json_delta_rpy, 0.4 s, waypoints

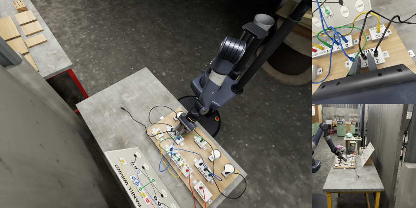R 513 145 62, 71 0 -71, 1 -100 0, 22. Base. Camera 841 326 1008, -32 -39 -87, -80 60 3

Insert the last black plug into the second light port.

{"arm": {"position": {"x": -21.9, "y": -7.8, "z": 50.6}, "rotation": {"roll": -4.8, "pitch": -1.2, "yaw": 2.1}}, "base": {"forward": 0.0, "left": -0.2, "turn_left": 0.0}}
